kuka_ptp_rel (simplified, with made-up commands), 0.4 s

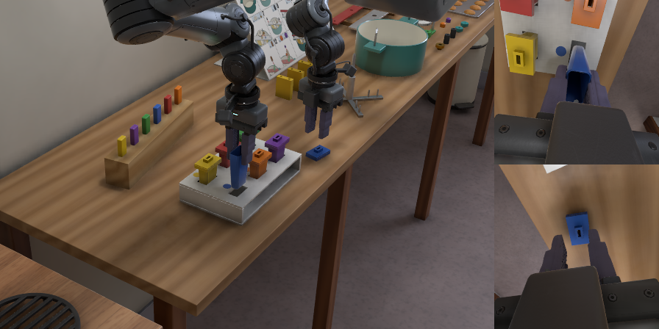R joints 64 28 -125 116 -54 -40 94, 210 -138 78, -1 0 -100, 98 -22 -1, 30. L joints 69 34 -115 120 -65 -34 79, 262 148 137, 0 0 -100, -100 6 0, 25. Torso joints 745. Base. Camera -379 1350 969, 39 -75 -53, -88 -48 4

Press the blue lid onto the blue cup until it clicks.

R: PTP_REL {A1 -0.68, A2 2.63, A3 -1.23, A4 -0.13, A5 3.17, A6 -0.74, A7 -3.50}
L: GRIP(22.1)
